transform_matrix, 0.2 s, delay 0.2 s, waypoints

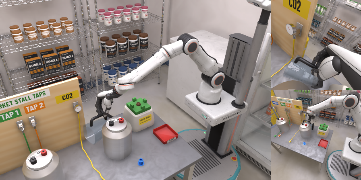R 787 -160 182, 21 7 -98, 30 -95 0, 12, tips 21 52 176, 34 84 178, 8 85 178, -15 60 79, -31 60 72. Base. Camera 1150 932 1120, -40 -73 -56, -88 48 0
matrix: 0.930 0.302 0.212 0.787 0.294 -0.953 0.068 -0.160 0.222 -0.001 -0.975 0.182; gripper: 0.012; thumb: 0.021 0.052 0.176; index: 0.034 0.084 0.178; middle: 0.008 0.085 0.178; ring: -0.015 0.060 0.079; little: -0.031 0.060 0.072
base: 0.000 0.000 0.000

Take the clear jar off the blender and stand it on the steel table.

matrix: 0.936 0.295 0.194 0.781 0.287 -0.956 0.068 -0.163 0.206 -0.008 -0.979 0.188; gripper: 0.000; thumb: 0.024 0.081 0.164; index: 0.031 0.069 0.173; middle: 0.008 0.071 0.171; ring: -0.015 0.061 0.079; little: -0.031 0.059 0.072
